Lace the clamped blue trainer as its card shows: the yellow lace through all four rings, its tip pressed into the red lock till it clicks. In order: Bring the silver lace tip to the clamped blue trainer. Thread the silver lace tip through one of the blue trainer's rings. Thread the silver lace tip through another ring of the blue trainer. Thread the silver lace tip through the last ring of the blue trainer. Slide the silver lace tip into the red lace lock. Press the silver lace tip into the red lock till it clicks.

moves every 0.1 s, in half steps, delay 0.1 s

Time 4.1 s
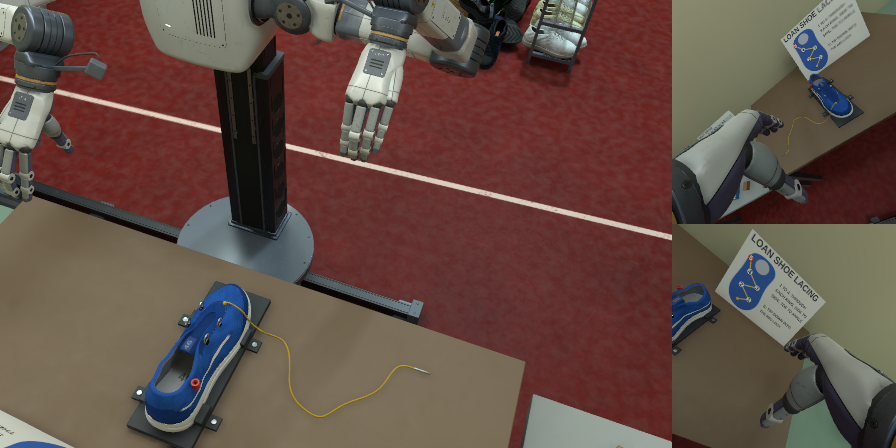C549 R388690442500600500465500406096t515488623i521606624m504606625r487607622l472604602e339665521 L517671451500600500535500594096t515512623i521394624m504394625r487393622l472396602e567677519

hold
B500504502
B500513507
B500526514
B500539521
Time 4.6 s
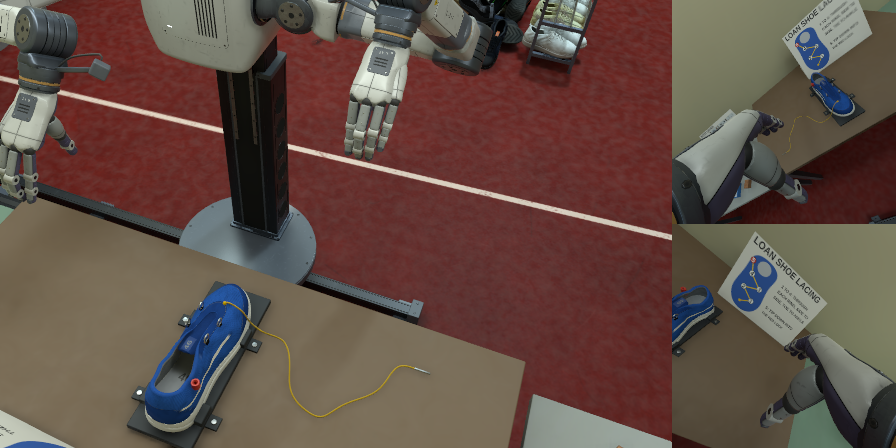C549 R392690441501600500466500406096t515488623i521606624m504606625r487607622l472604602e341665519 L520670452501600500534500594096t515512623i521394624m504394625r487393622l472396602e570677519

B501551527
B503560531
B504564534
B505566536
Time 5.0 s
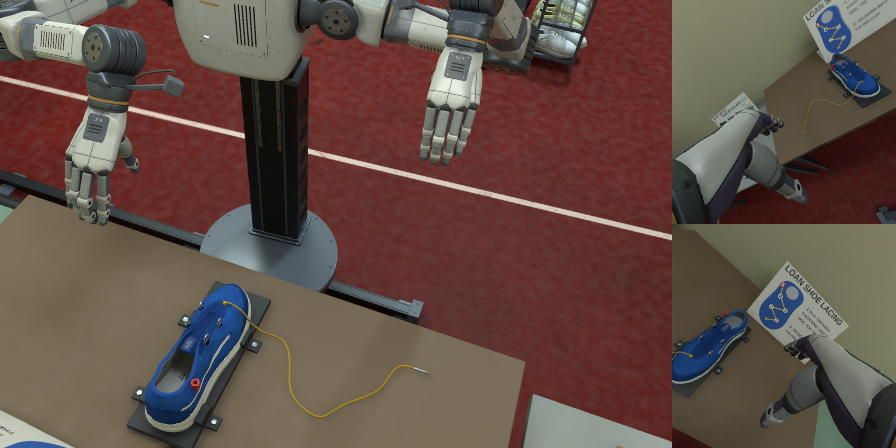C549 R420690431500600500472500404096t515488623i521606624m504606625r487607622l472604602e364665505 L548671450500600500528500596096t515512623i521394624m504394625r487393622l472396602e592677522

B507566536
B508561533
B508555529
B508546525
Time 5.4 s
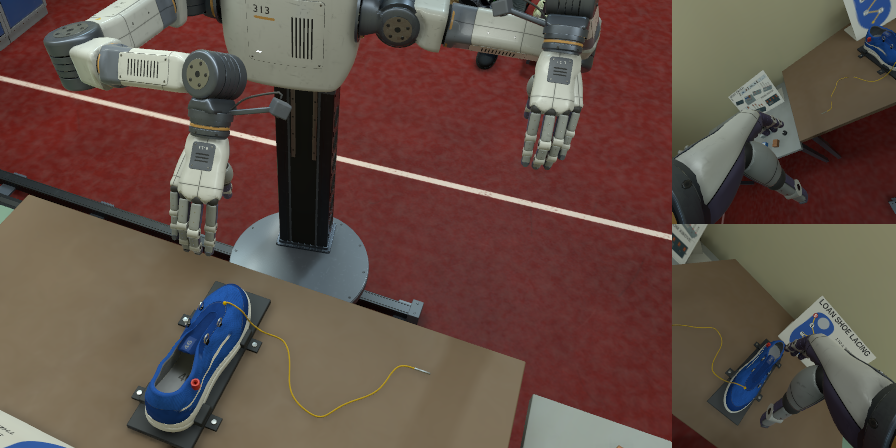C549 R466690416500600500483500401096t515488623i521606624m504606625r487607622l472604602e398665486 L590671450500600500517500599096t515512623i521394624m504394625r487393622l472396602e623677525

B508535520
B505522513
B502510505
hold
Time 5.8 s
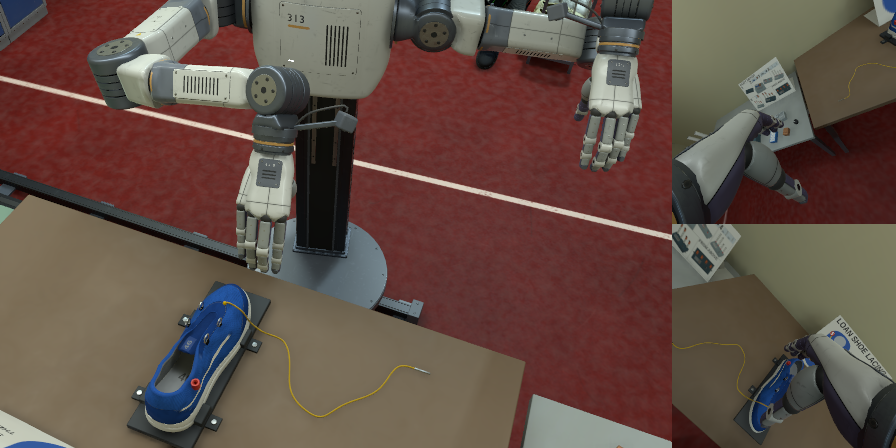C549 R486691410499600500488500401096t515488623i521606624m504606625r487607622l472604602e418665475 L609671450499600500512500599096t515512623i521394624m504394625r487393622l472396602e640677528

hold
hold
hold
hold
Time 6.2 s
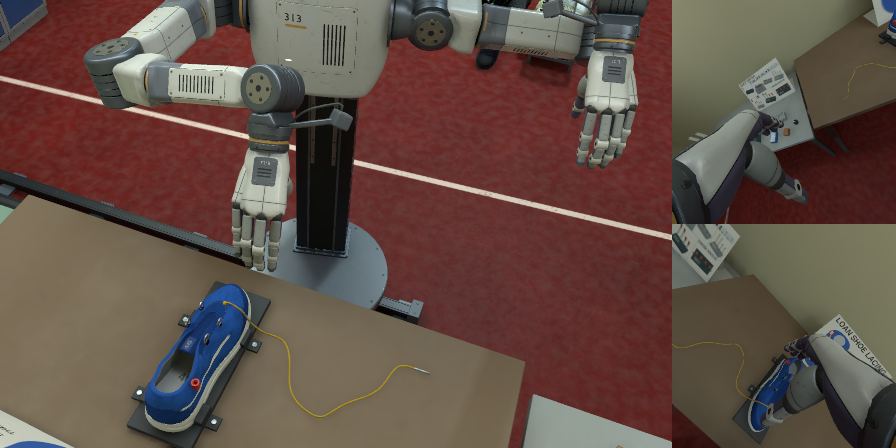C549 R485690411500600500488500401096t515488623i521606624m504606625r487607622l472604602e418665475 L607670451500600500512500599096t515512623i521394624m504394625r487393622l472396602e641677528

hold
hold
hold
hold
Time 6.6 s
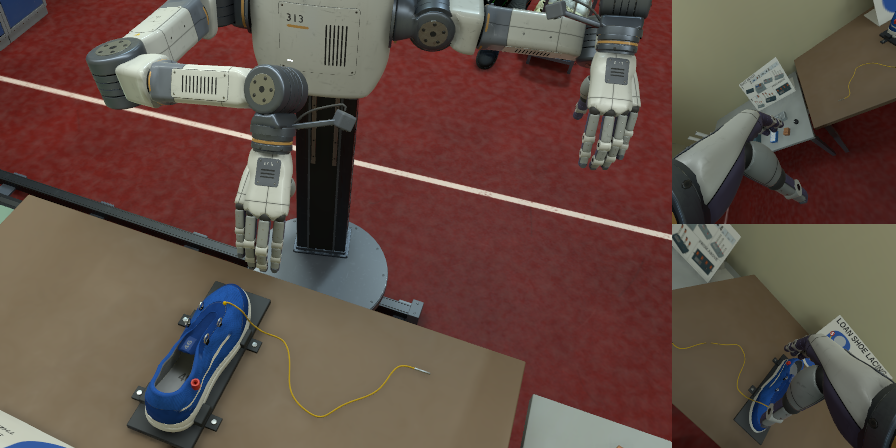C549 R485690411500600500488500401096t515488623i521606624m504606625r487607622l472604602e418665475 L608671450500600500512500599096t515512623i521394624m504394625r487393622l472396602e641677528

hold
hold
Li499500500m500507500r500502500
Li497500500m500533494r500520501l501508504
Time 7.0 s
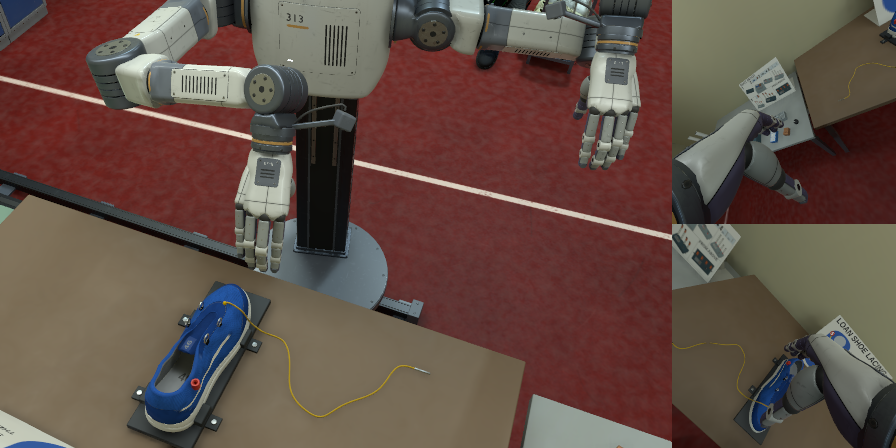C549 R486690410500600500488500401096t515488623i521606624m504606625r487607622l472604602e418665475 L608671450500600500512500599096t515512623i521394624m504394625r487393622l472396602e641677528

Li495500500m501555473r501551487l503537506
Lm502549457r502561457l507561486
Li497500500m502525462r502540448l506551460
Lm501507480l504524457
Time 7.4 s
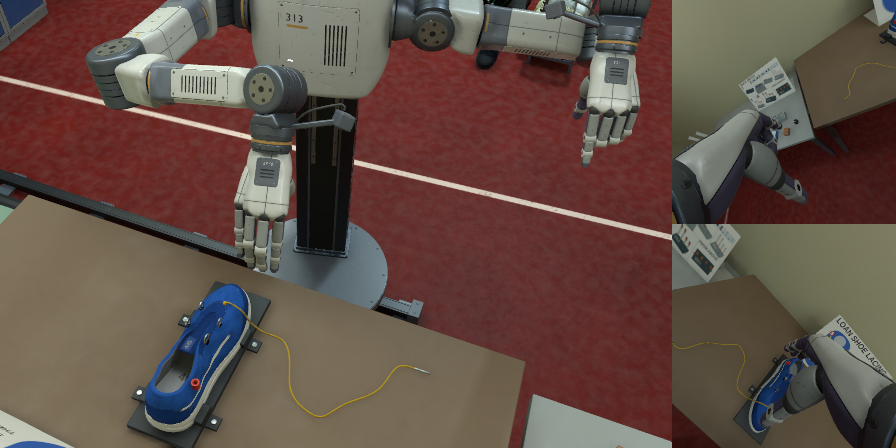C549 R485690410500600500488500401096t515488623i521606624m504606625r487607622l472604602e418665475 L608671450500600500512500599074t515512623i517396624m505449598r488448605l475437606e641677528

Lm500502493r501501488l500503472
Lm500501495r500500498l500500492
Lr500500498l501500498
Ri499500500m500493500r500499500 Ll501500498
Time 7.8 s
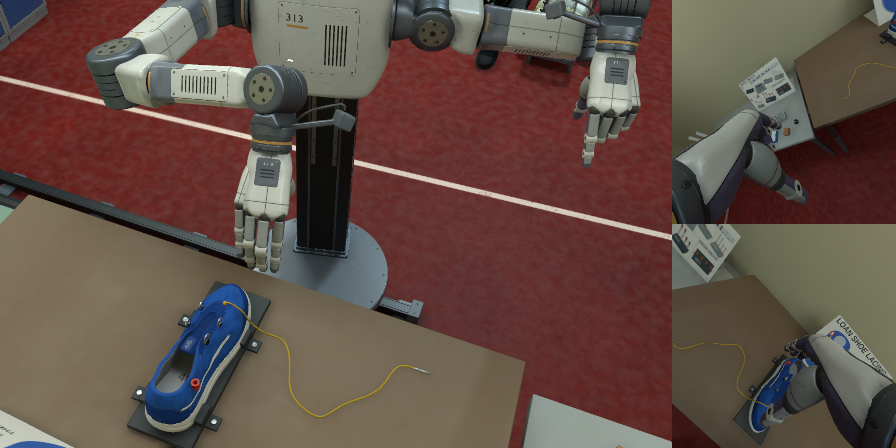C549 R485690410500600500488500401096t515488623i521606624m504606625r487607622l472604602e418665475 L608671450500600500512500599071t515512623i515395624m506457576r490460569l479461562e641677528

Ri497500500m500467494r500480501l501492504 Lr500500498
Ri495500500m501445473r501448487l503463506 Lr500500498
Rm502451457r502438457l507439486 Ll500500499
Ri497500500m502474462r502461448l506449460
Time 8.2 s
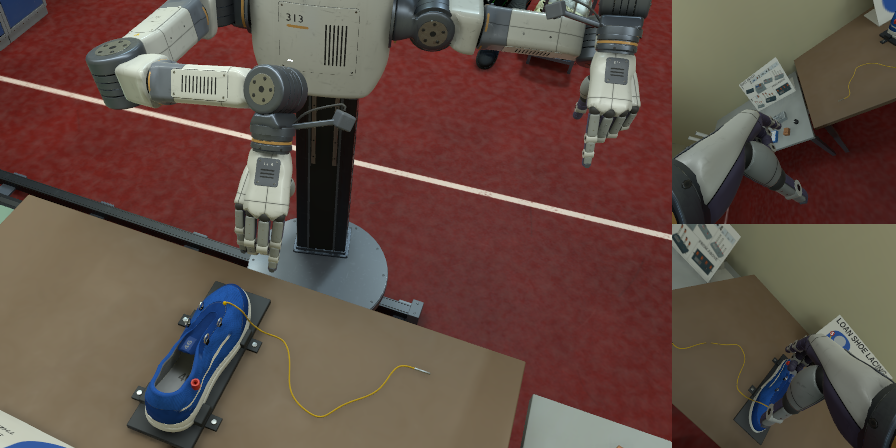C549 R485690410500600500488500401078t515488623i517605624m505558608r488565615l474577609e418665475 L608671450500600500512500599071t515512623i515395624m506457575r490460567l479461560e641677528

Rm501493480r502488463l504476456
Rm500498493r501499488l500497472
Rm500500495r500500498l500500492
Rt500505501i500491501r500500497l500500496 L500502500t500495501i500509501
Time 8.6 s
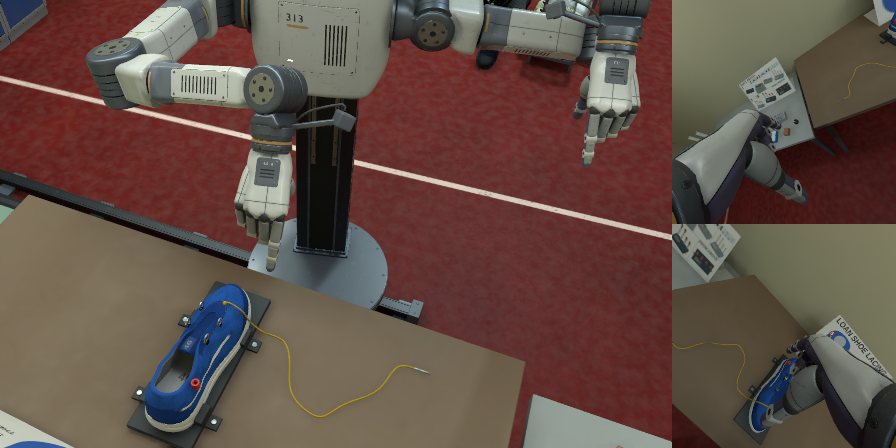C549 R485690410500600500488500401071t515488623i515605624m506543578r490540569l479539562e418665475 L608671450500600500512500599071t515512623i515395624m506457575r490460566l479461559e641677528

R494504501t500512501i500484500 L500510500t500488502i500516500
R487506502498502498500t500514501i500485496 L500526500t500486501i500515496
R483510503499502496500t500512497i500486486 L500550500t500489498i500514487
R481510504499502494500t500510491i501488484 L500574500t500490492i501512484
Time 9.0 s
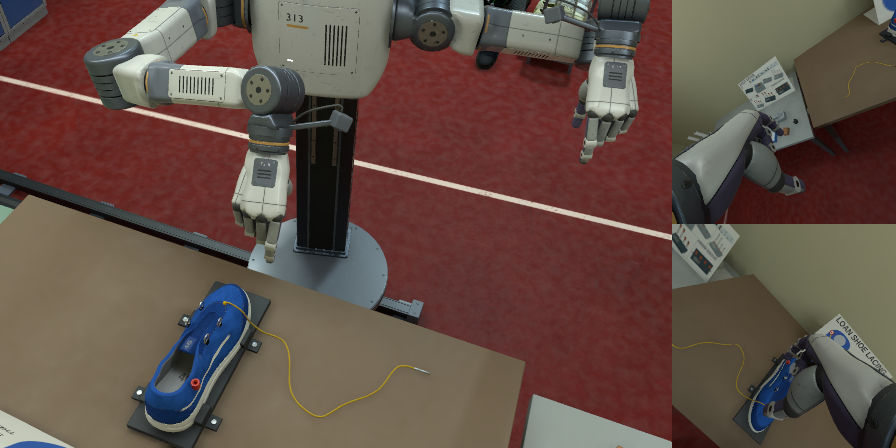C549 R484691411501600499487499401049t515501624i515587622m506544575r490540566l478539560e417666475 L608674450500600500512500599049t515499625i515413622m506457575r490460566l479461559e641679528

R475514505499504494500t500512483i501490488 L500594500t500488484i501510488
R466520507500506492500t500509486i501490496 L500606500t500490485i501510495
R458524508498506489500t501511491i502490499 L500612500t501489490i501510499
R449528510498506487500t501511497i501488500 L498612498t501489496i501512500e474590527
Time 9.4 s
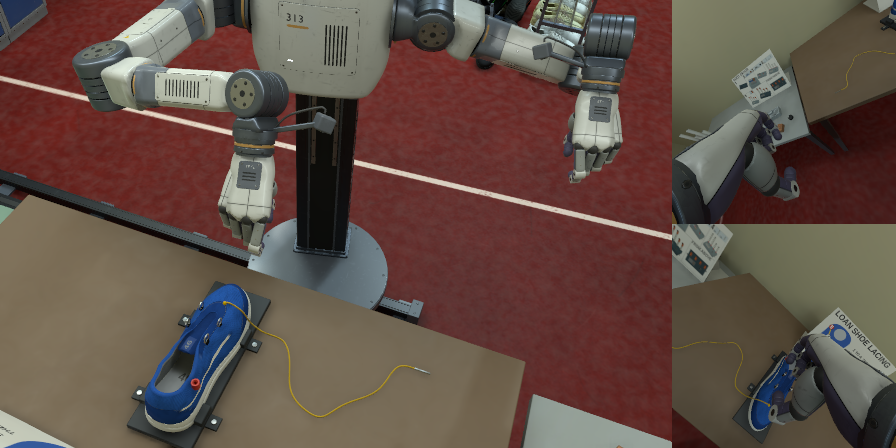C549 R479694412506600499485499401027t516515608i517572608m506544575r490540566l478539559e411668477 L608692450500600500512500599027t516485609i517428608m506457575r490460566l479461559e639696529

R445530511498508487500t501511499i500495500 L493610493t501490498i500505500e475574532
R445530511498508487500t501509500i500495500 L485604483500502500500t501491499i501505500
R445530511496508487500 L470596465501504504500t501494500
R445530509496508487500t500502500i500499500 L456578446501504506500t500497501i500501500
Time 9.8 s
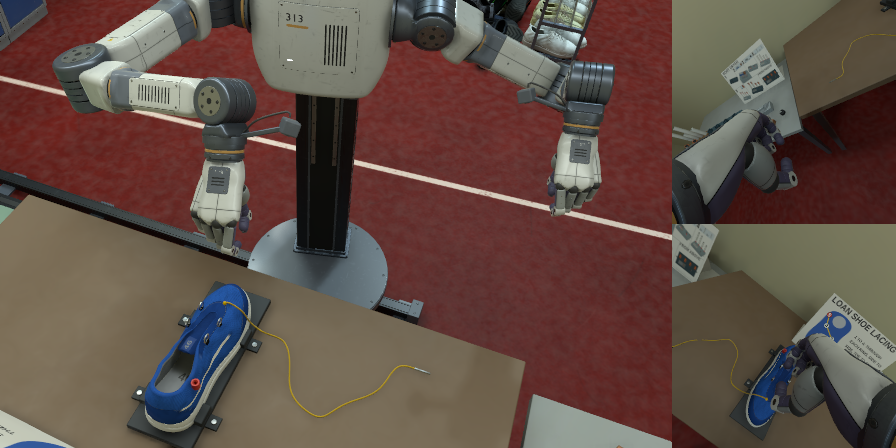C549 R469700414514599496480499402010t517528607i518563608m506544575r490540566l478539559e400674483 L606713448500600500513500599010t517472606i518437608m506457575r490460566l479461559e634711534

R445530509496508487500t500498499i501496499m500500498r500501499l500501499 L443558429501506506500t500502500i500504499m500500499r500499499l500500499
R445532509498508487500t500500499i500499500m500500499r500501500l501500500 L436542422501506506500t500500499i500501500m500499500r500499500l500499500
R445532511498508487500t500500499 L435534418501508506500t500499500l500500501e504464429
R443532511498508487500t500503499i500498499r500500499l501500500 L435532418500506508500t500497499i500502499m500500499r500500499l501500500e484498419
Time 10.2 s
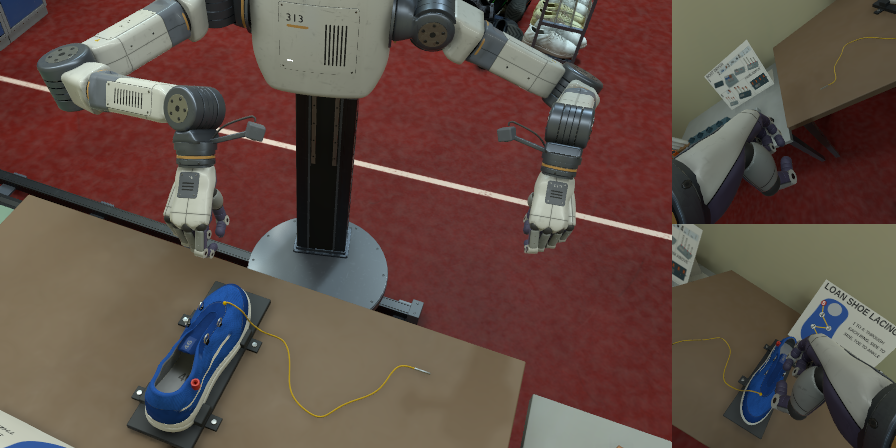C549 R459706416522597493474499403008t517529606i518561608m506544573r490541566l479539559e390680490 L595724436495600502517499599008t517471606i518439608m506457574r490460566l479461559e635708529

R445532511496506487500t500500501i500499500m500500501r500499500 L433530415500506510500t500497500i500501500m500500501r500501500
R447532510496506487500t500502500i500497499m500500499r500500499l500500499 L431530415500506510500i500502499m500501500r500500499
R449538510498506489500t500500501i500500501m500500501r500500501l500500501 L429530414500508508500i500499501m500500501r500500501
R453542509498506489500t500503499i500498499m500500499r500500499l499500500 L429530416500508508500l500500501
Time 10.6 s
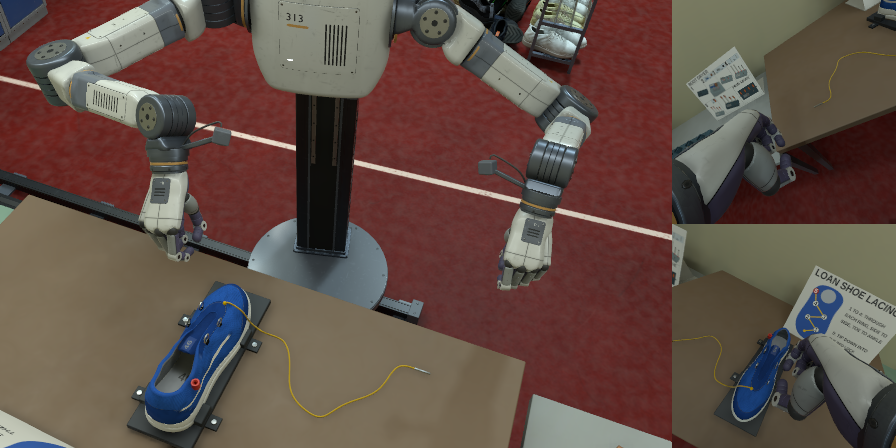C549 R450711418529595490471499404006t517530606i518560607m506543573r490540566l479539559e381685500 L583730422490599503521499598004t517468606i518440607m506457574r490460566l479461559e629711513

R458546508498506489500t500502500i500502500m500500501r500500501l500500501 L431530417498508508500
R464550507498506491500i500502500 L433532417498508508500
R472554507499504494500 L433534417501506506500
R481556504499502496500 L436540422501506506500
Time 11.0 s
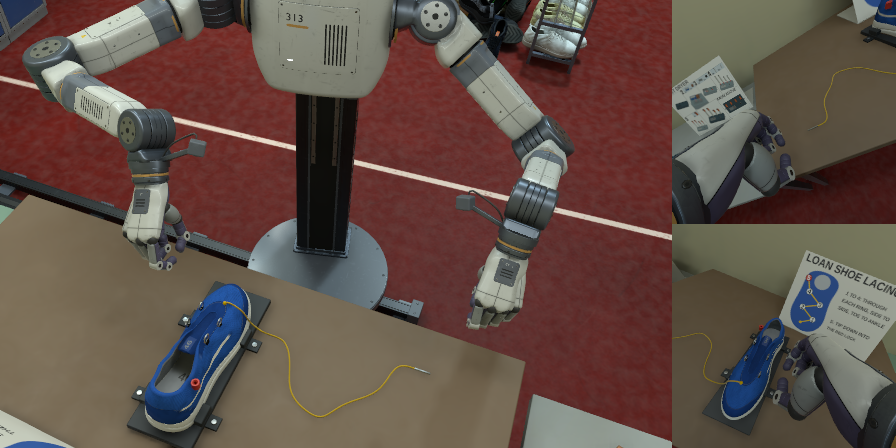C549 R441721420535593487466500406004t517533606i518561607m506543574r490540566l479539560e375689508 L568736404485599505527500596004t517467606i518439608m506457574r490460567l479461560e615718497

R487554502499502496500 L441556429501506506500
R492548500 L453572442499504506500
R496538501 L469582461499502504500
R500530502 L484582478
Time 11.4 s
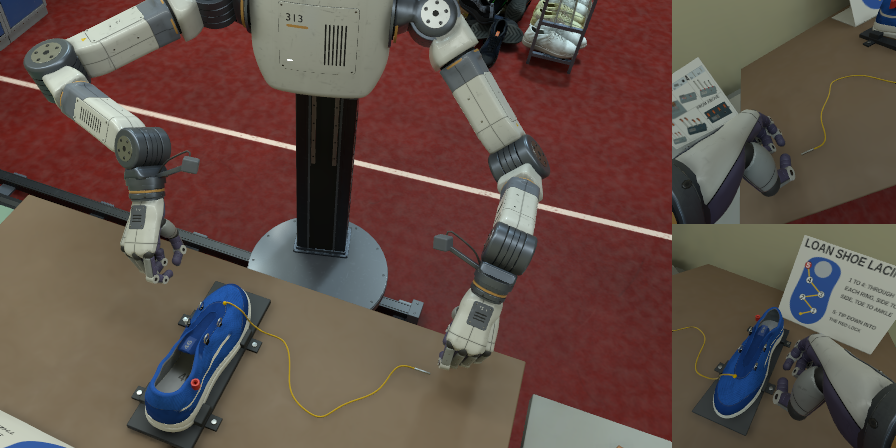C549 R439729420537592486465500406004t517533606i518561607m506543574r490540567l479539560e374693512 L557746393481598507530499595004t517467606i518439608m506457574r490460567l479461560e602722486

R502520500 L496568491
R502514500 L498544498
L502522500
hold
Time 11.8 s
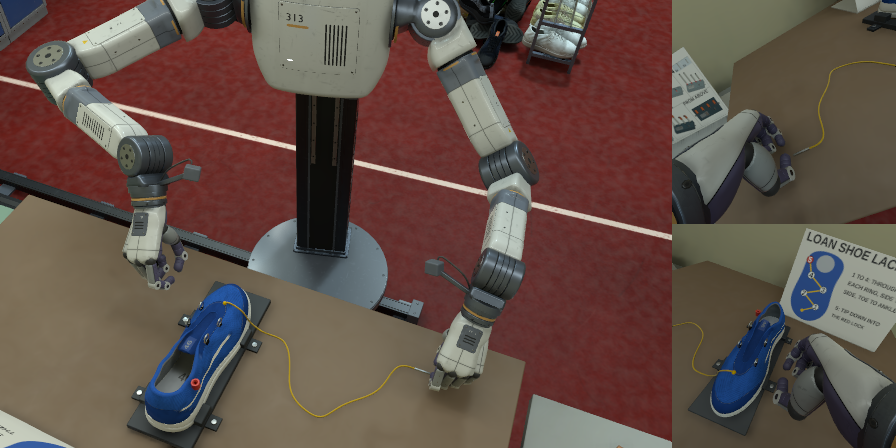C549 R439734420537592486465500406004t517533606i518561607m506543574r490540567l479539560e374695513 L555759390481598506531500595004t517467606i518439608m506457574r490460567l479461560e597726486

hold
hold
hold
L495506503500504502500
L489512504500506502500
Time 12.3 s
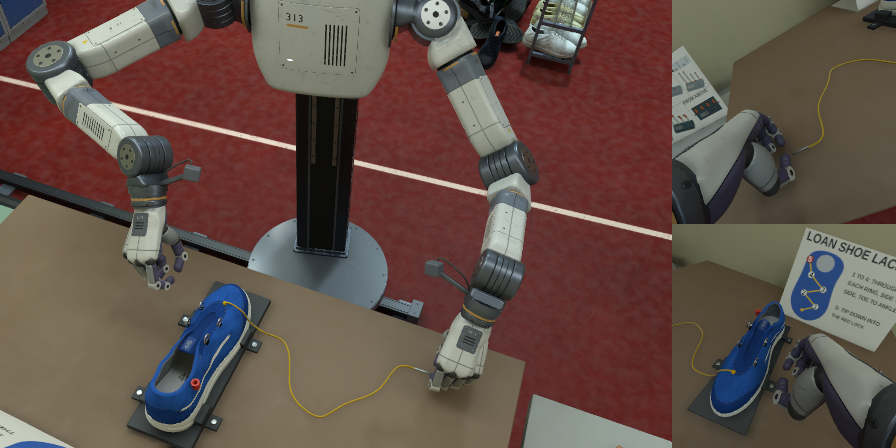C549 R439734421537592486465500406004t517533606i518561607m506543574r490540567l479539560e374695513 L555760390481598506531500595004t517467606i518439608m506457574r490460567l479461560e597726486

L484520507500506500500
L486522507500506500500
L491524506
L495518503
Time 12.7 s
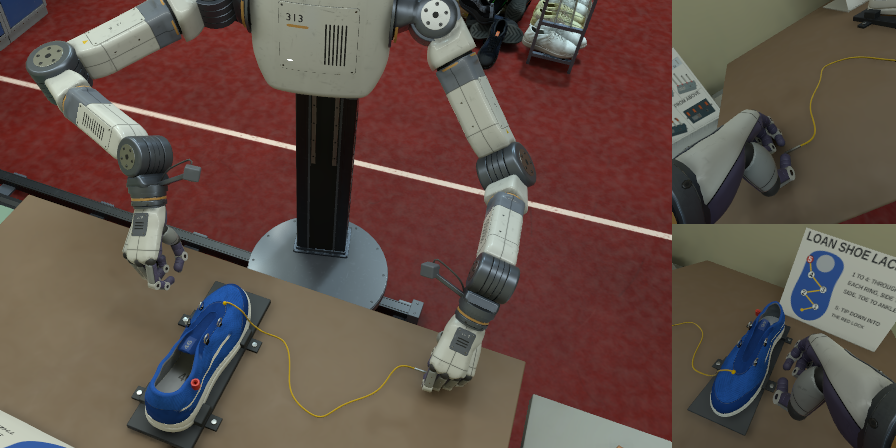C549 R439734421537592486465500406004t517533606i518561607m506543574r490540567l479539560e374695513 L553763391480598507534500594004t517467606i518439608m506457574r490460567l479461560e597727487

L496510501
hold
hold
L500504500t500496501i500505500
hold
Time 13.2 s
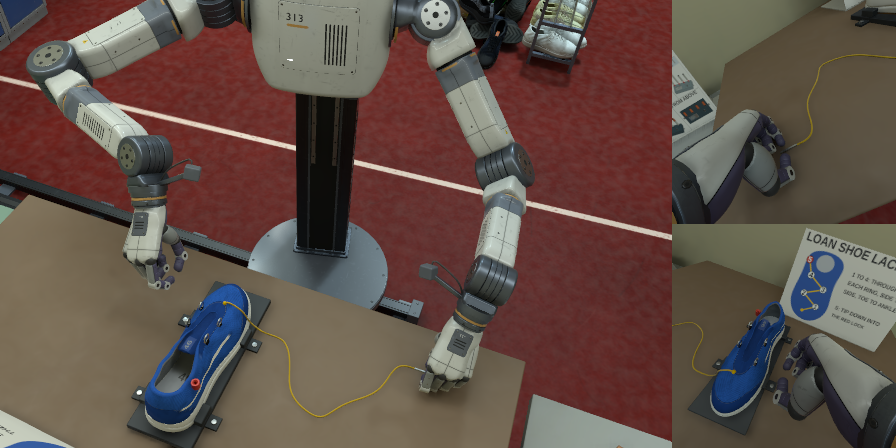C549 R439734421537592486465500406004t517533606i518561607m506543574r490540567l479539560e374695513 L552765391480598507535501594004t517467606i518439608m506457574r490460567l479461560e596728488

Lt500496500i500505500
Li501505500
Li501505500
Lt500499501
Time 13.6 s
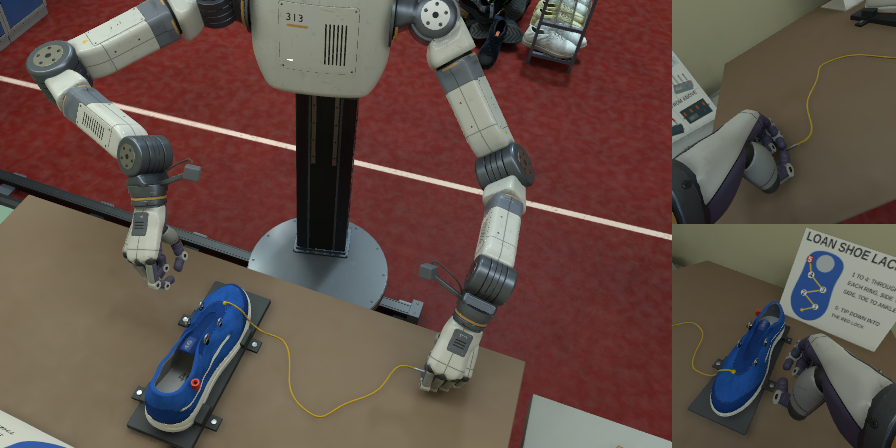C549 R439734421537592486465500406004t517533606i518561607m506543574r490540567l479539560e374695513 L552765391480598507535501594000t517463606i519445608m506457574r490460567l479461560e596728488

Lt500498501i500502500
Lt500501500r500500499
Lt500498499i500503498m500500498r500500498l500500498
L500506500t501497498i501505497m500500497r500500497l500500497
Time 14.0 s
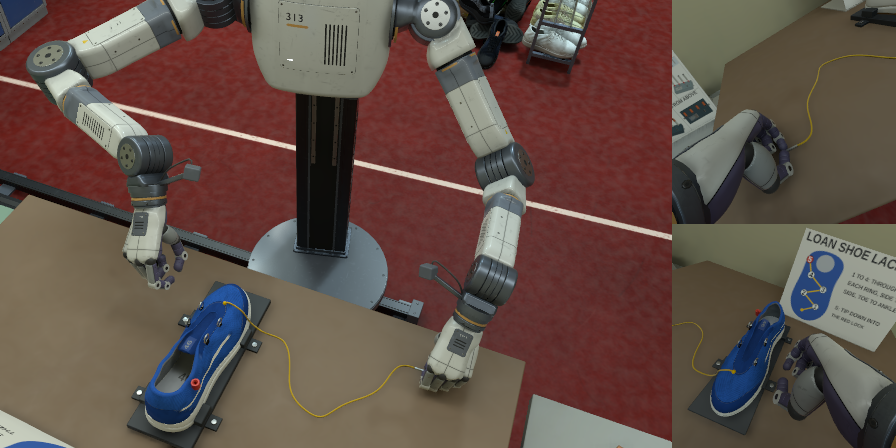C549 R439734421537592486465500406004t517533606i518561607m506543574r490540567l479539560e374695513 L552764391480598507535501594000t517462606i519447608m506457574r490460567l479461560e596728488

L500504500t501496498i501505497m500500497r500500497
L500500500t501494497i501506496m500500497r500500497l501500497
L500494500m500500497r500500497
L500486500m500500497r500500497l501499498
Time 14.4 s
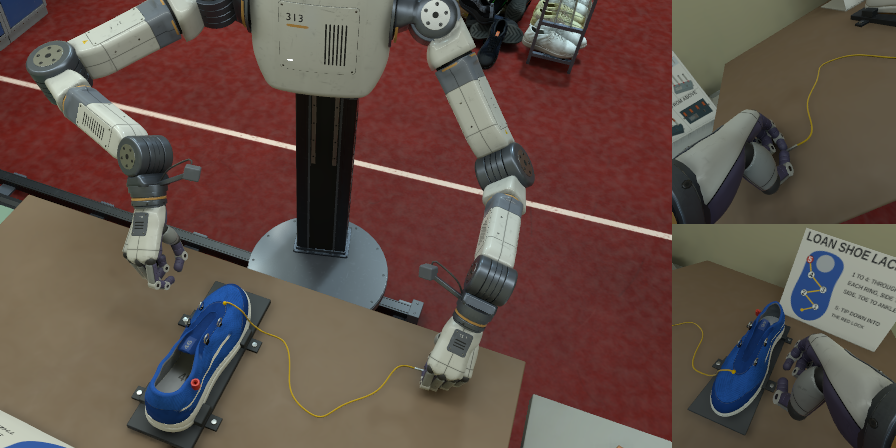C549 R439734421537592486465500406004t517533606i518561607m506543574r490540567l479539560e374695513 L552765391480598507535501594000t517462606i519448608m506457571r490460563l479461557e596728487

L502476500t500496498i501504498m500500497r500500497l500499498
L502464500t500498499i500503499m500500497l500500498
L500456500r500499498l500499498
L500458500m500499499r500498499l500499499
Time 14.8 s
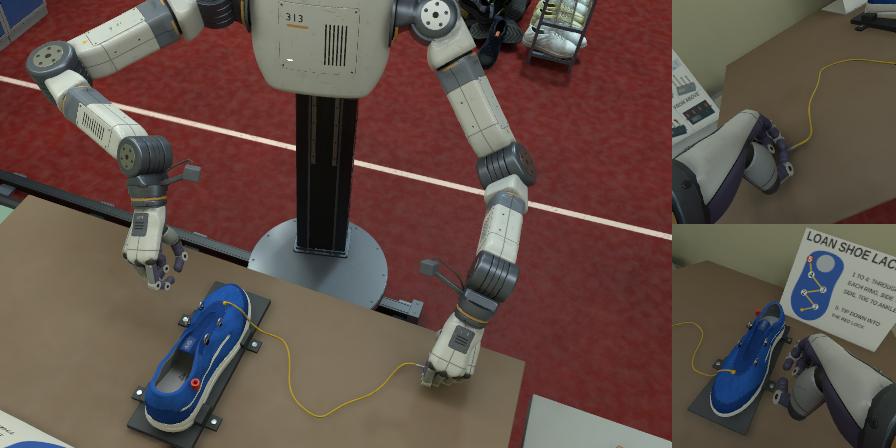C549 R439734421537592486465500406004t517533606i518561607m506543574r490540567l479539560e374695513 L552761391480598507535500594000t517462606i519448608m506456567r490460559l479460554e597727487

L500468500l500499500
L500482500
L500492500
hold
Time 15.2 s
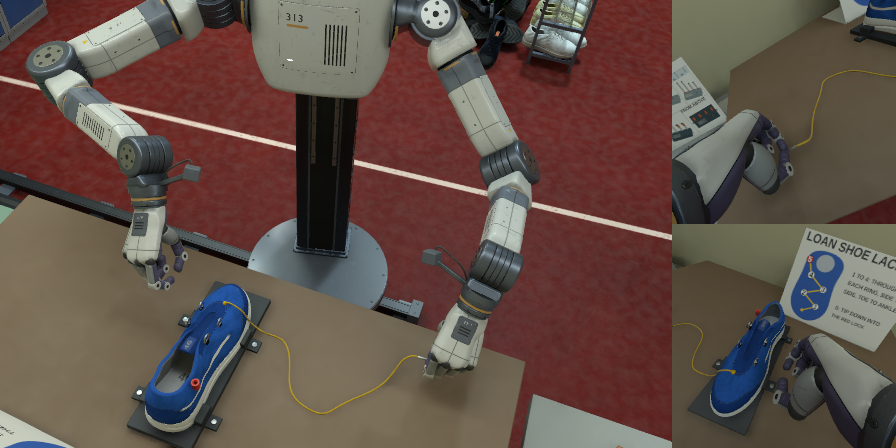C549 R439734421537592486465500406004t517533606i518561607m506543574r490540567l479539560e374695513 L552754391480598507535501594000t517462606i519448608m507456566r490458558l479459553e598725486

hold
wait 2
L498500500
L487496504
L470490506498500502500
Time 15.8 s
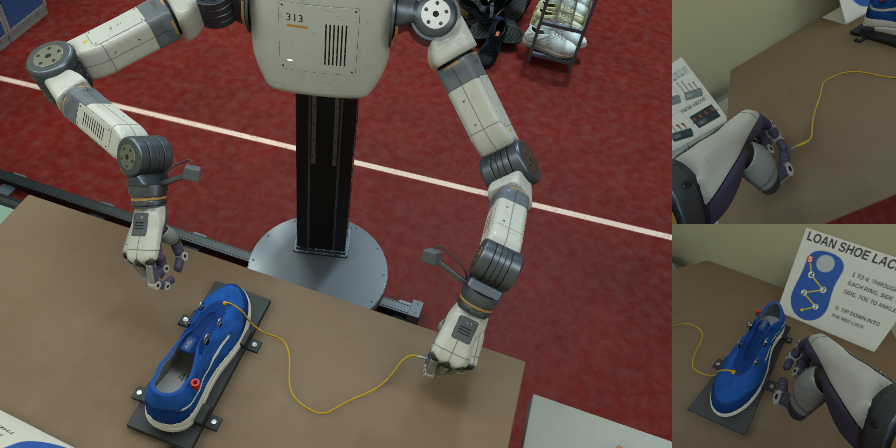C549 R439734421537592486465500406004t517533606i518561607m506543574r490540567l479539560e374695513 L552754391480598507535500594000t517462606i519448608m507456566r490458559l479459553e598725486

L444480513493502505500
L421472519491502506500
R500498500 L402466523490502508500
L391462525488502508500
